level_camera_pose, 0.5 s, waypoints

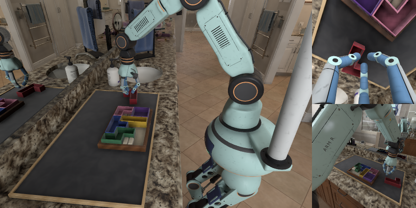R -132 429 814, -1 100 -1, -100 -1 -1, 19, tips 0 -18 146, 15 9 146, -15 9 146. Base. Camera 1421, 1 53 85, 100 -2 0
R467607454499600499400499499019t500500500i500500500m500500500 B500500500

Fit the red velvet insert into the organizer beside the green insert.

R474612470500600500400500494020 B499501500
